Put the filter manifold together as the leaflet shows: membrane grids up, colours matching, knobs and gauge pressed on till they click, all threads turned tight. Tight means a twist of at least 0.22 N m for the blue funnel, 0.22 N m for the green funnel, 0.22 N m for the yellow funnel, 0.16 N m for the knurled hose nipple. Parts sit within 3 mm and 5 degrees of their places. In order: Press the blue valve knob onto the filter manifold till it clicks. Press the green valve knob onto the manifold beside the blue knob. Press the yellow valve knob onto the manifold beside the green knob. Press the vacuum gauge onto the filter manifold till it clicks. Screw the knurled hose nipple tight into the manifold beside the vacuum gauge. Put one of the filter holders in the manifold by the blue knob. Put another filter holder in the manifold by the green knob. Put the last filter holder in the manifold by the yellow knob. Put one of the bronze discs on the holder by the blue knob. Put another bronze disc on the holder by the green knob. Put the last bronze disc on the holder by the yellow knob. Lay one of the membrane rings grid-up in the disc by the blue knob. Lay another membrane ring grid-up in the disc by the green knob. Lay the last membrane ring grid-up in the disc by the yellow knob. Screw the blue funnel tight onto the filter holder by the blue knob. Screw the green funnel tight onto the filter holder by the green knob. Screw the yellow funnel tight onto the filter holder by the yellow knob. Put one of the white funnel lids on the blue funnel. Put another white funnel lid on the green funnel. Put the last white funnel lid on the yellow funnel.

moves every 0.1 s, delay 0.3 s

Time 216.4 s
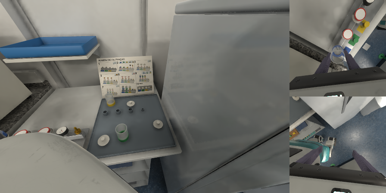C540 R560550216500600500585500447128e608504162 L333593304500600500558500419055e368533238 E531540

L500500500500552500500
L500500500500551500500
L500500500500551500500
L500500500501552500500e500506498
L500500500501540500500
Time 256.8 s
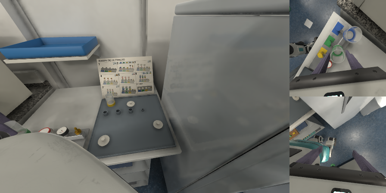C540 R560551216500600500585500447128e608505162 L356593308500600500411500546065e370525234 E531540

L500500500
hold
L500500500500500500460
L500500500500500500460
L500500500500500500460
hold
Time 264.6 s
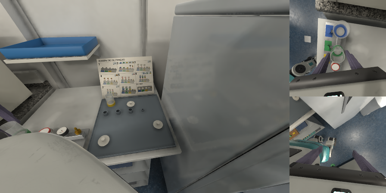C540 R560551216500600500585500447128e608505161 L356594308500600500442500582065e370528234 E531540

L500500500501452500500e501496500
L500500500500470500500
hold
hold
L500500500500500500460
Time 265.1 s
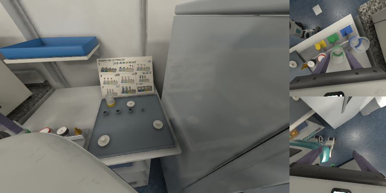C540 R560551216500600500585500447128e608505162 L356594308500600500401500512065e370525234 E531540

L500500500500500500460
L500500500500500500460
hold
L500500500500500500460
L500500500500500500490
L500500500500504500490
L500500500500523500490
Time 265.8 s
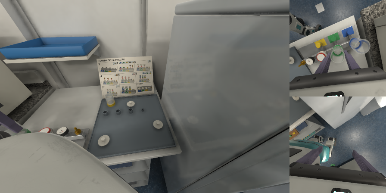C540 R560551216500600500585500447128e608505162 L356594308500600500401500510054e370525234 E531540

L500500500500542500500
L500500500500551500500e499508499
L500500500500552500500
L500500500500553500500
L500500500500553500500e499507500
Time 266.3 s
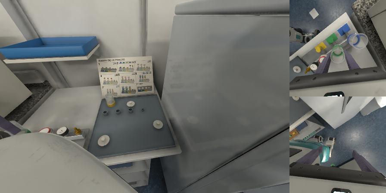C540 R560551216500600500585500447128e608505162 L356594308500600500409500542054e370526234 E531540

L500500500500553500500
L500500500500553500500
L500500500500552500500
L500500500500552500500e499507501
L500500500500553500500
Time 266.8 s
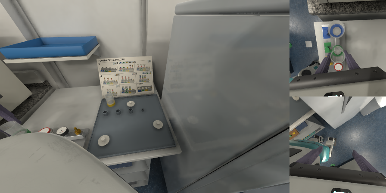C540 R560551216500600500585500447128e608505162 L356594308500600500486500599054e370529234 E531540

L500500501500553500500
L500500501500553500500
L500500501500553500500e499506502
L500500501500553500500
L500500501500553500500
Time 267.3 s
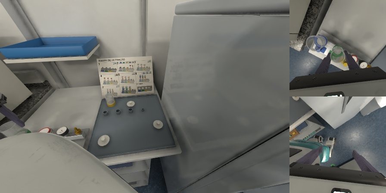C540 R560551216500600500585500447128e608505162 L356594307500600500575500566054e369532234 E531540

L500500501501553500500
L500500500501552500500e500506499
L500500501500552500500
L500500501500551500500
L501500500500543500500
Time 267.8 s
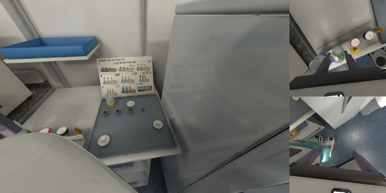C540 R560551216500600500585500447128e608504162 L356594307500600500593500464054e369534234 E531540

L501500500501533500500
L501500500500529499500e500505499
L500500501500527499500
L501500500500517500500
L501500500500507500500
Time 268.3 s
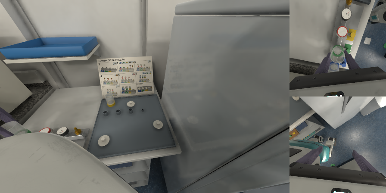C540 R560551216500600500585500447128e608505162 L356594307500600500540500408054e369535234 E531540

hold
hold
L501500501500488500500
L501500501500476500512
L501500501500481500500
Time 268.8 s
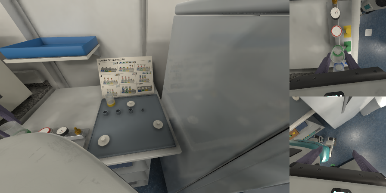C540 R560551216500600500585500447128e608505162 L356594307500600500522500403054e369536234 E531540

L501499500500492500500
hold
hold
L500500500
L499501500500496500500
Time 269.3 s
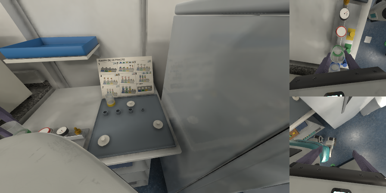C540 R560551216500600500585500447128e608505161 L356594308500600500545500411062e369535234 E531540

L500501500500477500500
L500498500500460500500e500500500
L500487500500470500500
L500474500500489500500
L502464502
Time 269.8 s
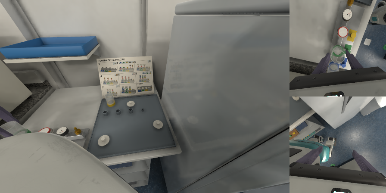C540 R560551216500600500585500447128e608505162 L356594308500600500564500423066e369534234 E531540

L506462504
L513475510500496500500
L520492516500491500500
L526502520499487500500
L529506522499484500500e495501521
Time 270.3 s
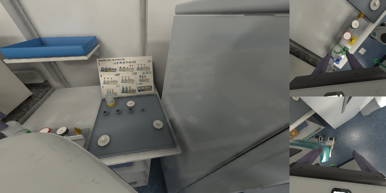C540 R560551216500600500585500447128e608504162 L358579309500600500577500437066e369529236 E531540

L533508526500482499500e495502524
L536510528501482499500
L538511528500482500500
L538510529500482500500
L538510529501482500500
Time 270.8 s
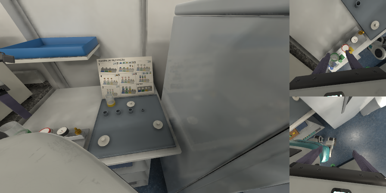C540 R560551216500600500585500447128e608505162 L374580321500600500592500462066e367528250 E531540

L537510529501482500500
L537510528500481499500
L536510528500481499500e506508540
L535509528501482500500e508510539
L533508527501482500500e510511538
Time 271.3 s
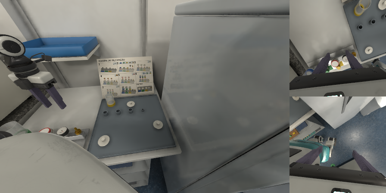C540 R560551216500600500585500447128e608505162 L393586335499600500600501491066e367527265 E531540

L531509526501482500500
L529508526501482499500
L527508525501483499500
L527508525500484500500
L529509530500485500500
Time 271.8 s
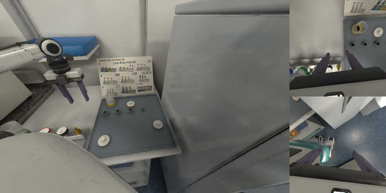C540 R560551216500600500585500447128e608505162 L412590350499600499597501526066e372532287 E531540

L531510535501486500500
L530511538501486500500
L526510538501485500500
L519511531501488500500
L512512522501492500500
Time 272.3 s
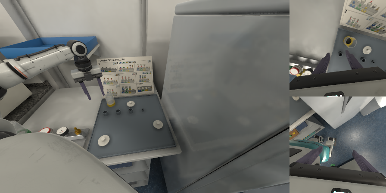C540 R560551216500600500585500447128e608505161 L427595365500600499584500554066e383539306 E531540

L505510512501496500500
L501506504
hold
L500501500
L500500500
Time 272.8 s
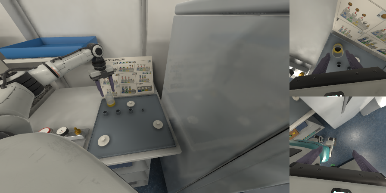C540 R560551216500600500585500447128e608505161 L437601379500600499573501569066e396545318 E531540

hold
hold
L500507499
L500514499
L500518499
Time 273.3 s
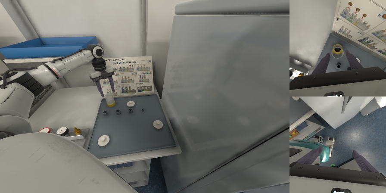C540 R560551216500600500585500447128e608505162 L437602379500600500573500569066e396545318 E531540

L500519500
L500517500
L500514500
L500508500
hold
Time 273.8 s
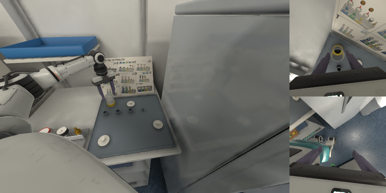C540 R560551216500600500585500447128e608505162 L437610379500600500573500569066e395547317 E531540

hold
L500499500500500500460
L500499500500500500460
L500500500500500500460
hold
L500500500500500500460
L500500500500500500490
L500500500500500500490
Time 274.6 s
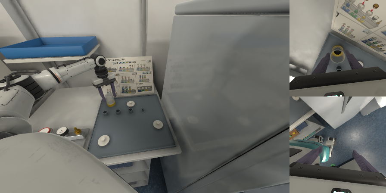C540 R560551216500600500585500447128e608505162 L437612379500600500573500568055e395548317 E531540

L500500500500500500490
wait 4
L499488498e497494498
L498477493e494488497
L495475479500501500500e484488487
L489480464500503500500
L481484458500503500500
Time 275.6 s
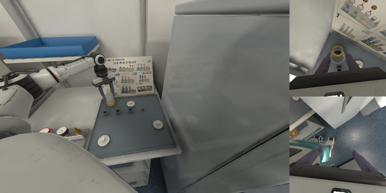C540 R560551216500600500585500447128e608505161 L436609378500600500573500569054e395547316 E531540

L475486458499502500500
L471487460499504500500
L469488461499506500500
L467487462499505499500
L466487463499505499500
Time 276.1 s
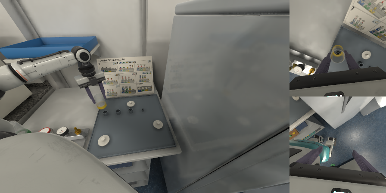C540 R560551216500600500585500447128e608505162 L425599357499600501577500564054e378536299 E531540

L466487465499505500500e486484454
L466487465499505501500e489488453
L465487465499504500500e492492452
L465488465499504500500
L465488465499504500500
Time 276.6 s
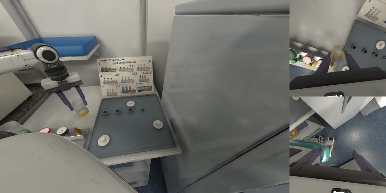C540 R560551216500600500585500447128e608505162 L407592338500600501583500556054e368526273 E531540

L465488465499504501500
L466490465499505500500
L467494467499505500500e505504459
L474502475e505505470
L484509484
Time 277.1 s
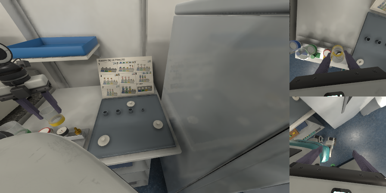C540 R560551216500600500585500447128e608505162 L390586320500600500586500550054e367523251 E531540

L492509493
L498506498
hold
hold
hold
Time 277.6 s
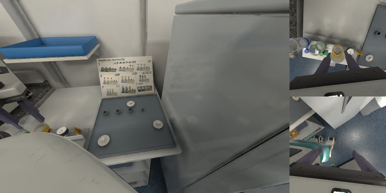C540 R560551216500600500585500447128e608505162 L380588311500600500588500547054e369525237 E531540

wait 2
L500503500
L500506501
L500507501501501500500
L500507500
L500507499
L500507500
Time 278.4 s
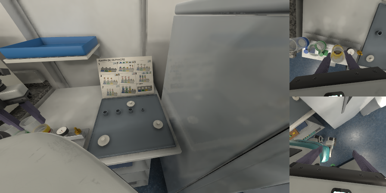C540 R560551216500600500585500447128e608505162 L380589311500600499588500548054e369525237 E531540

hold
hold
hold
L500502500500522500500
L500502500500544500500e499507501
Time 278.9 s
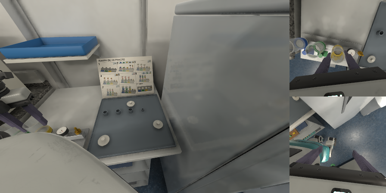C540 R560551216500600500585500447128e608505162 L380592311500600500588500547054e369525236 E531540

L499502500500552500500
L499502501500553500500e498510500
L500502501500554500500
L500502501500554500500
L500501500501554500500e500508499
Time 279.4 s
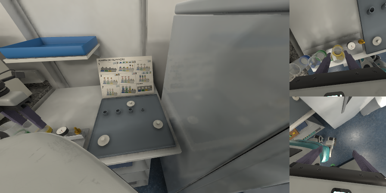C540 R560551216500600500585500447128e608505162 L380592311500600500599500488054e369527236 E531540

L500501500500553500500
L500501501500553500500e499508501
L500501501500554500500
L500501500500554500500
L500501500500553500500e499509499
